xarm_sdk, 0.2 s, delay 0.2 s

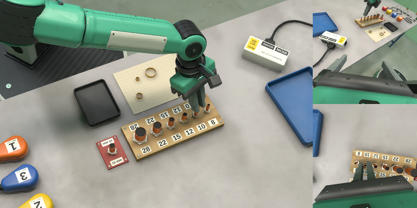R 692 -278 77, 33 -9 -94, -28 -96 -1, 12. L 585 99 111, 12 -78 -61, -98 -20 5, 110. Camera 859 -941 1190, -20 47 -86, 87 49 7
right.set_servo_cartesian([691.9, -278.5, 76.9, -179.6, -19.9, -16.3])
right.set_gripper_position(89)
left.set_servo_cartesian([585.1, 98.9, 110.9, 175.2, -52.0, -74.9])
left.set_gripper_position(850)

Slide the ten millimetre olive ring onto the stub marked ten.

right.set_servo_cartesian([692.5, -278.9, 72.9, -179.7, -19.9, -16.3])
right.set_gripper_position(16)
left.set_servo_cartesian([584.9, 99.4, 110.3, 175.3, -52.0, -75.0])
